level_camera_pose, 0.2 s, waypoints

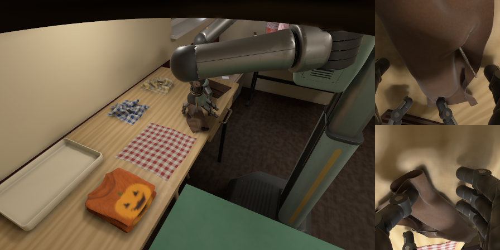R 80 639 970, 10 94 -32, 93 -20 -31, 45, tips 0 -32 145, 23 30 147, 0 30 147, -23 31 147. L 52 643 874, 4 97 25, -99 1 12, 116, tips 0 68 145, 23 -103 129, 0 -66 147, -23 -102 129. Base. Camera 1446, 0 64 77, 100 -1 0
R520660493510594468593480469045t500500500i500500500m500500500r500500500 L513661468504597525401501512116t500500500i500500500m500500500r500500500 B500500500

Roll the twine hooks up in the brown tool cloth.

R520660493510594468593480469048t500498501r500499500 L513661469502597525400500507108t500495501i500503503m500508502r500502502
